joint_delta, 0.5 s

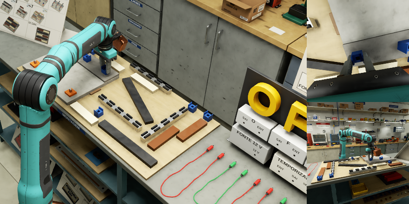R joints -31 7 94 0 78 26, 636 347 929, 0 0 -100, -8 100 0, 30. Camera -250 -962 2119, 51 55 -66, 77 -64 5

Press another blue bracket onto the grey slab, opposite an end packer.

R500501501501499500490
